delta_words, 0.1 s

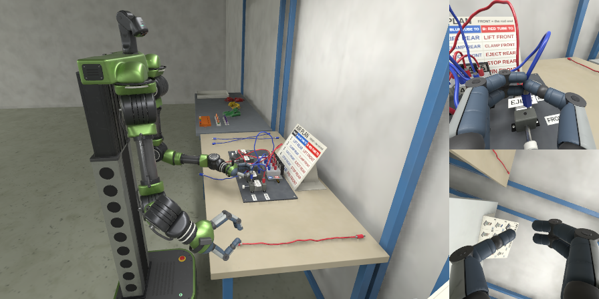R 46 523 580, 94 16 29, 3 -91 42, 24, tips 0 -21 130, 12 20 130, -12 20 131. L 156 676 1235, 100 4 -7, -7 12 -99, 0, tips 0 8 128, 12 -5 130, -12 -7 130. Base. Camera 804, 0 40 91, 100 0 0

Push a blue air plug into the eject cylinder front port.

R right 0 tipaway 0 open 1t500500499i500500500m500500500 L down 8 tipaway 4 tipright 3 open 1t500487491i500509494m500510494 B500500500
